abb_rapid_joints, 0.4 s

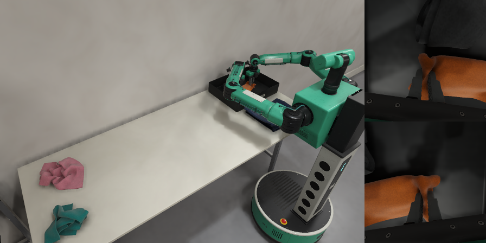R joints 93 24 -99 73 -85 84 -132, 708 -135 905, -1 0 -100, -1 -100 0, 10. L joints 90 12 -94 65 92 -86 54, 708 27 907, 0 0 -100, 0 -100 0, 12. Torso joints 579. Base. Camera -482 1283 2039, 64 -40 -65, -55 -83 -3
T_ROB_R: MoveAbsJ [93.1,24.1,-98.8,72.6,-84.8,83.8,-131.6], vmax, fine, tool0;
T_ROB_R: g_MoveTo 10.0;
T_ROB_L: MoveAbsJ [90.4,11.8,-94.1,65.2,91.8,-86.3,53.5], vmax, fine, tool0;
T_ROB_L: g_MoveTo 11.7;
Set_torso [578.6];
Set_base [0.0,0.0,0.0];

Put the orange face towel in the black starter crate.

T_ROB_R: MoveAbsJ [91.2,23.8,-99.4,72.1,-86.1,82.0,-131.6], vmax, fine, tool0;
T_ROB_R: g_MoveTo 5.3;
T_ROB_L: MoveAbsJ [88.5,11.4,-94.7,64.5,90.1,-84.8,53.4], vmax, fine, tool0;
T_ROB_L: g_MoveTo 7.2;
Set_base [0.0,-0.1,0.0];
